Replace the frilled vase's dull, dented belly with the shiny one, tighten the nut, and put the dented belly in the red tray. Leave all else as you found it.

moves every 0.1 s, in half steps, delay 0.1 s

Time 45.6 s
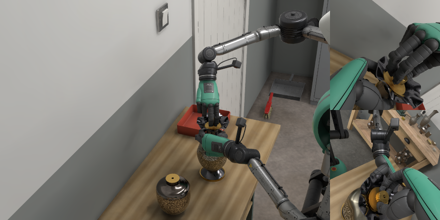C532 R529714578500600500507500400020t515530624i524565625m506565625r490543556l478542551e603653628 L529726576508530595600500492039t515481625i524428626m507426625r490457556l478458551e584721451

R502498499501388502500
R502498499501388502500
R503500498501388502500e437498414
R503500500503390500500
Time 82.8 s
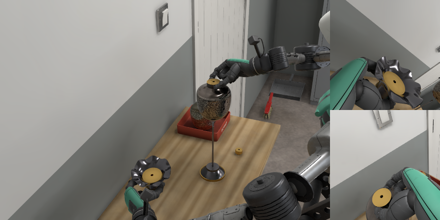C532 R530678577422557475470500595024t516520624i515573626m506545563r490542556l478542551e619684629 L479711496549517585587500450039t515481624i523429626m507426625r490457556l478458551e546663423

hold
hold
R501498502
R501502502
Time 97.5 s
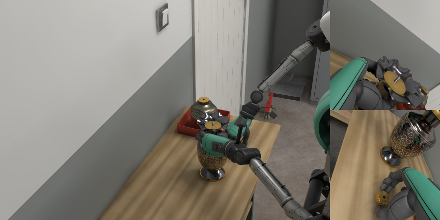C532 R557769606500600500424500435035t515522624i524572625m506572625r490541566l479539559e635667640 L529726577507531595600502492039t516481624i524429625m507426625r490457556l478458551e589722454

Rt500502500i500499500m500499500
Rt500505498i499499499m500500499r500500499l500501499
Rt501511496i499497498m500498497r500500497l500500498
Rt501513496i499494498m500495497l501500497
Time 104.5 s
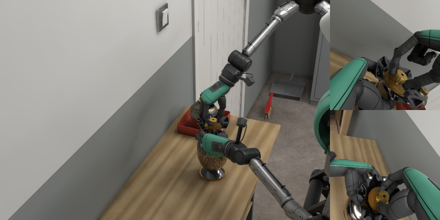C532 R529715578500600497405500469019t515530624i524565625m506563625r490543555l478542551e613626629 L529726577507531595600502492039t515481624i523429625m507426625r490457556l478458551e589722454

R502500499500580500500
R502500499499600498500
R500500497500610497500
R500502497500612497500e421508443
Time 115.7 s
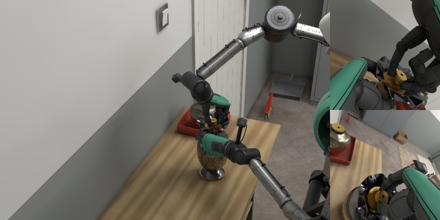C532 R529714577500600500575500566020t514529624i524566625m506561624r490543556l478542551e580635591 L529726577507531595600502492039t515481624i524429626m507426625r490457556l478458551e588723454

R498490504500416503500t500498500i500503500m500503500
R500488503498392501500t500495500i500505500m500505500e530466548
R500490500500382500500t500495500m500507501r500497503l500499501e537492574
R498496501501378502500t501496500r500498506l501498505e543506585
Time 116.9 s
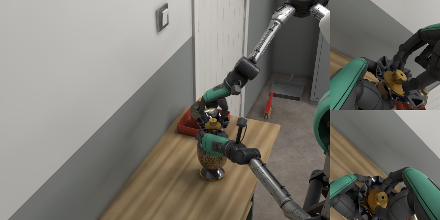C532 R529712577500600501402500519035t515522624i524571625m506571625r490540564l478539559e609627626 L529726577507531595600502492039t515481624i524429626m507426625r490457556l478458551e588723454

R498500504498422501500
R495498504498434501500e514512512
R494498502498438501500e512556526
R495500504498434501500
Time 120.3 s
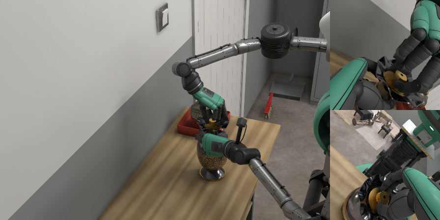C532 R529715578499600500593501464021t514529624i523566625m506564624r490540564l479539558e582653601 L529726577507531595600502492039t515481624i524429626m507426625r490457556l478458551e588723454

R500498503499608498500t503514497i500494499m499494499r500500497l501501497
R500496503499612498500t503513497e565496589
R500496503499612498500i499494499r500500497l500500498
R500496503499612498500m500494498r500500497l500500498e578486579
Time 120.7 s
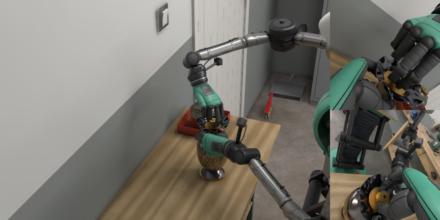C532 R529715578500600501544501410020t514530624i524565625m506564625r490540561l479540555e591654616 L529726577507531595600502492039t515481624i524429626m507426625r490457556l478458551e588723454

R501498502499610498500i499493498l500500498
R498496501500610500500
R498496501500610500500i499493498r500501498l500501498e574460547
R498496501498606501500e556436529
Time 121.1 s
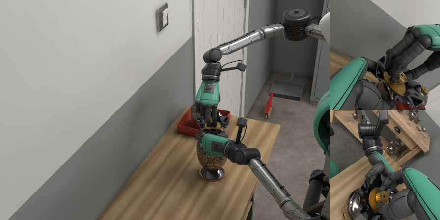C532 R529715578501600501469501405020t514530624i524565625m506564625r490540558l479540553e607651630 L529726577507531595600502492039t515481624i524429626m507426625r490457556l478458551e588723454

R500496500498590501500
R499498498498574501500r499501499l500501499e515424494
R499498498500566500500e503438488
R500498500499564498500e501466492
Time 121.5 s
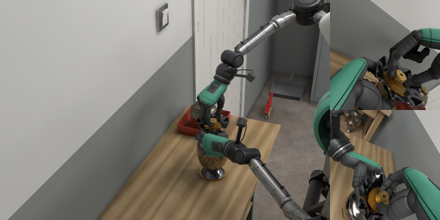C532 R529715578500600500420500440020t514530624i524565625m506563625r490541556l478541551e614638633 L529726577507531595600502492039t515481624i524429626m507426625r490457556l478458551e588723454

R500498500499566498500t503512496r500502499e500502500
R500500500500568500500e498532507
R498498501500576500500
R498498501500590500500
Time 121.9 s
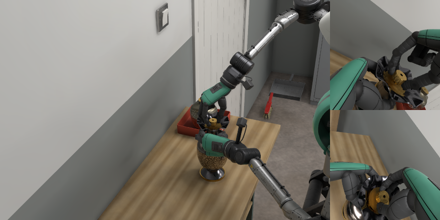C532 R529715578500600500402500482020t515530624i524565625m506563625r490543556l478541551e615636633 L529726577507531595600502492039t515481624i524429626m507426625r490457556l478458551e588723454

R497500500500604497500
R497500500500610497500
R497500500500612497500e424502444
R497500500502612499500 Le499500498
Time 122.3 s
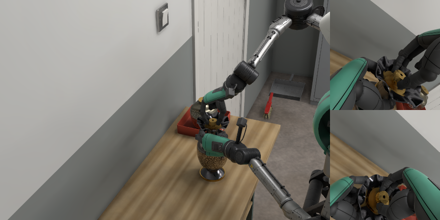C532 R529715578500600499414500551020t515529624i524565625m506563625r490543555l478541551e606639628 L529726577507531595600502492039t515481624i524429626m507426625r490457556l478458551e588723454

R499500498500612497500e425504428
R500502500502612496500
R498500501501612494500e442518431
R500500500499612496500
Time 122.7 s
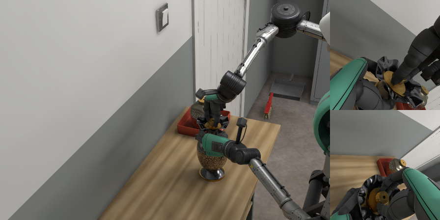C532 R529715578499600500474500597020t514529624i523564625m506562624r490543555l478541551e591641615 L529726577507531595600502492039t515481624i524429626m507426625r490457556l478458551e588723454

R501500502499612496500e461530444
R503502500499612496500e465514442
R502502499499604496500e473488443
R500502500499580496500e483484456
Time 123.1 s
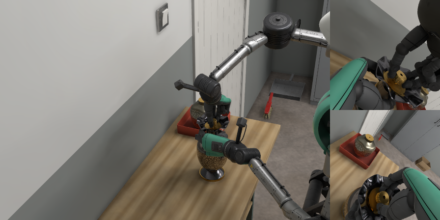C532 R529715578499600500549500587020t515529624i523564625m506562624r490543555l478541551e583645603 L529726577507531595600502492039t515481624i524429626m507426625r490457556l478458551e588723454

R502502499498554497500e487460455
R502502499498540497500e488442447
R500500500499526498500e494458458
hold
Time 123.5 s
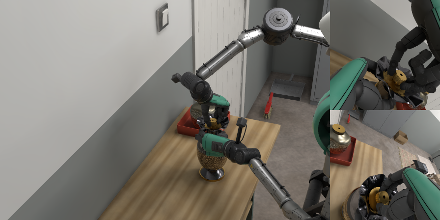C532 R529714578500600501578500562020t515529624i523564625m506562624r490543555l478541551e580637593 L529726577507531595600502492039t515481624i524429626m507426625r490457556l478458551e588723453

hold
R501502502
Rt501511498i499496499m500497499
R500502500500494500500t500504500i500499500m500499500
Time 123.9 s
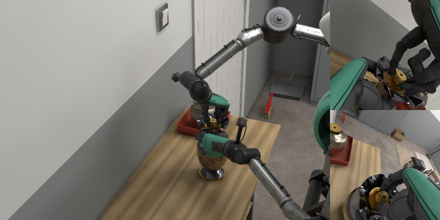C532 R529714578500600500579500561020t515529624i524564625m506562624r490543555l478541551e579636591 L529726577507531595600502492039t515481624i524429626m507426625r490457556l478458551e588723453

R501502502500488500500t500499500i500501500m500501500
R501500502500484500500i500501500m500502500e503500510
R500500500498476501500t500498499i500502500m500502500
R500494500498448501500t500498499i500503500m500503500
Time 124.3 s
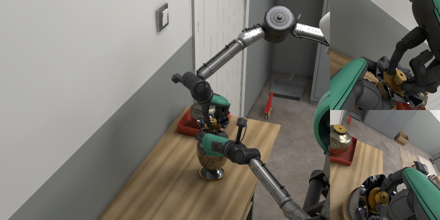C532 R529714578500600500574500567023t515526624i524566625m506563625r490543555l478541551e580635591 L529726577507531595600502492039t515481624i524429626m507426625r490457556l478458551e588723453

R498488501498416501500t500496500i500505500m500507500r500499501l500499501
R498488501501392502500r500499502l501498503e527470544
R500492500501382502500m500505501r500498506l501498505e536494573
R498496501500380503500i500502500r500499504l500499503e545502586
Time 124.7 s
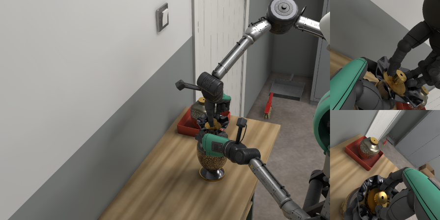C532 R529713578500600500521500598032t515523624i524570625m506570625r490542557l478540553e583630597 L529726577507531595600502492039t515481624i524428626m507426625r490457556l478458551e588723454

R497494502500380503500r500499506l500500502
R500500503501378502500m500501500r500499505l500500502
R498498501501378502500r500499505e570484575
R498500501500378503500r500500502e577492575
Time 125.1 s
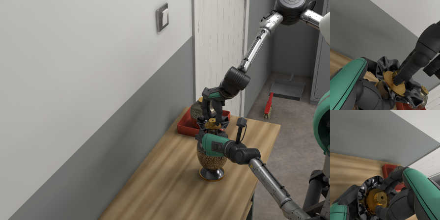C532 R529712578500600500440500580035t515522624i524572625m506572625r490540564l478539556e594629613 L529726577507531595600502492039t515481624i524429626m507426625r490457556l478458551e588723453

R500500503498380501500r500500501l500500502
R501500504498388501500e570506555
R498500504498400501500
R498500501498410501500l501500501e539496523
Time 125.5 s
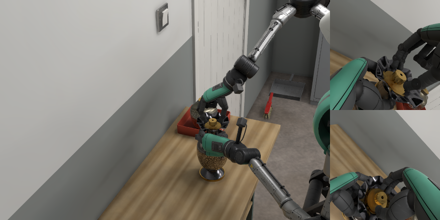C532 R529712578501600501401501510035t515522624i524572625m506572625r490540566l478539559e609628627 L529726577507531595600502492039t515481624i524429626m507426625r490457556l478458551e588723453

R497500502498424501500
R495500504498432501500
R495500504498436501500e512548523
R496500505498434501500
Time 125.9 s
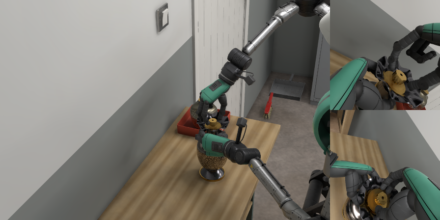C532 R529712578501600501409501458035t515522624i524572625m506572625r490540566l479539559e614629630 L529726577507531595600502492039t515481624i524429626m507426625r490457556l478458551e588723453

R499502506498430501500
R500500503500426503500
R500500500501418502500
R499500498501404502500
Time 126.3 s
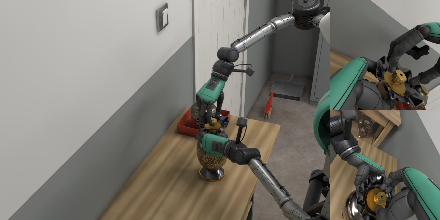C532 R529712578500600500440500420035t515522624i524572625m506572625r490540566l479539559e614643634 L529726577507531595600502492039t515481624i524429626m507426625r490457556l478458551e588723453

R497502500498390501500e430542459
R497502500498380501500
R499502498500376503500e410516425 Lt498471492i499513497m500514496
R500502497501376502500
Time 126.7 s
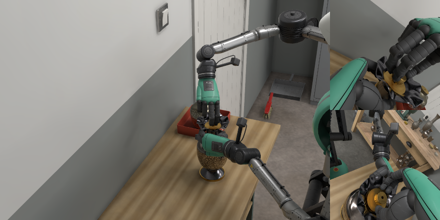C532 R529712578500600499514499401035t515522624i524572625m506572625r490540566l479539559e602652627 L529726577507531595600502492039t515481624i524429626m507426625r490457556l478458551e588723453

R500502500503378500500
R500506500503376500500e430498400
R500506500503382500500
R498504501504400502500
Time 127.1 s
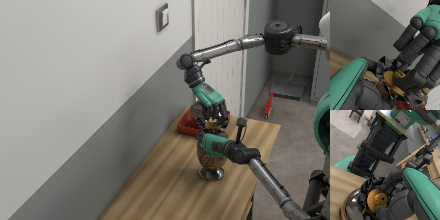C532 R529713578500600498585499447035t515522624i524572625m506572625r490540566l479539559e586654609 L529726577507531595600502492039t515481624i524429626m508426625r490457556l478458551e588723454

R498506501504424502500
R498504504504458502500
hold
hold
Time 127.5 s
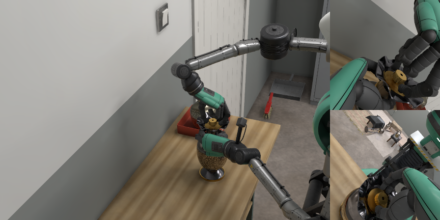C532 R529714578500600499599500488035t515522624i524572625m506572625r490540566l479539559e581653599 L529726577507531595600501492039t515481624i524429626m508426625r490457556l478458551e588723454

hold
R498504501t500503500i500498500m500496500
R499508498t500509500i500492500m500490500
Rt500511500i500490500m500488500
R500502500500504500500t500509500i500490500m500495500
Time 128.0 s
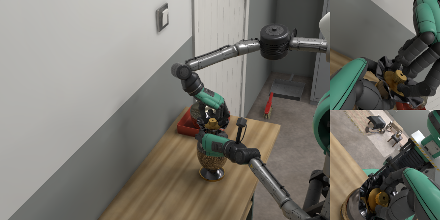C532 R529714578500600500599500488029t515525624i524569625m506568625r490540566l479539559e581653599 L529726577507531595600501492039t515481624i524429626m508426625r490457556l478458551e588723453

R500500503499526498500t500497500i500496501m500498500
R500502503499552498500t500504499i500500499m500497499e512500523
R500502503500580500500t501510497i499498499m500494498r500500498l500500499
R498500501502598499500t502517496i499496498m500492497r500500497l500500497
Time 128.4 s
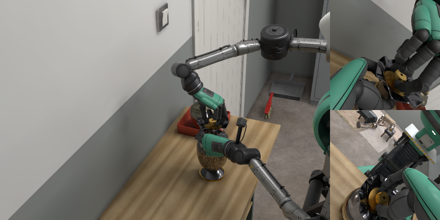C532 R529715578500600500596500471023t514526625i524563626m506563626r490540566l479539559e581654601 L529726577507531595600501492039t515481624i524429626m508426625r490457556l478458551e588723453

R498498501499608498500t503516496e552504581 Lt499471492i498513496
R500496503499612498500t503516496i499494499m499491497r500500497
R500496503499612498500t503515496i499494498r500500497l501501498e578492589
R500496503499612498500l501501498
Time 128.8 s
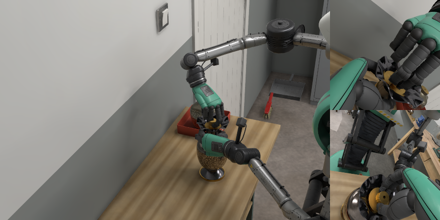C532 R529715578500600501552501415020t514529624i524563625m506563626r490540563l479539556e591654616 L529726577507531595600501492039t515481624i524429625m508426625r490457556l478458551e588723453

R500496503500610500500m500491496r500500497l501501498e586480573
R500496503500610500500l500500498
R498496501498608501500r500501497l500500498e571462547
R498496501498606501500e556436529
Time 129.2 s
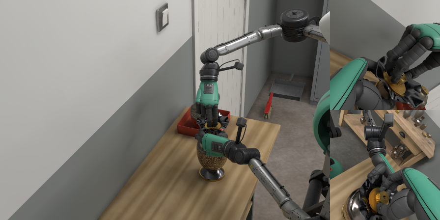C532 R529715578501600501478501403019t515529624i524564625m506562626r490540560l479540554e606651630 L529726577507531595600502492039t515481624i524429625m508426625r490457556l478458551e588723453

R500496500501590502500l500501498
R500496500501574502500r499501498
R499498498500564500500
R502498499500564500500e501466492
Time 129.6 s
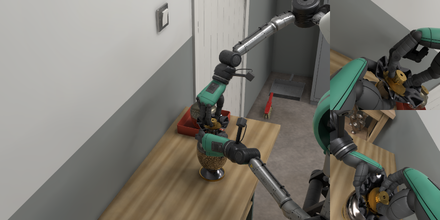C532 R529715578501600501423501436019t515529624i524564625m506562626r490541557l479541552e614638633 L529726577507531595600502492039t515481624i524428625m508426625r490457556l478458551e588722453

R502498499500566500500t502512497m500493497r500502499l500501499e505502504
R500498500500568500500t502514496m500492496e500536510
R500498500500574500500
R500498500500590500500
